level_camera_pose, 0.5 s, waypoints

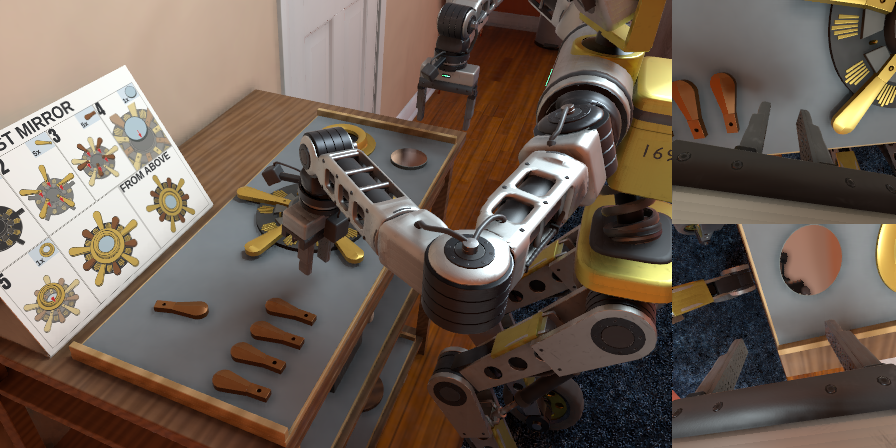R 233 582 1146, 0 100 0, -91 0 42, 90. L -30 609 714, -9 99 9, 67 -1 74, 31. Base. Camera 1457, 0 60 80, 100 -1 0
R558645537500600500409500542090 L493652428491599509567499574031 B500500500

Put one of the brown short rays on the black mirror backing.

L479655401500600500539500592031
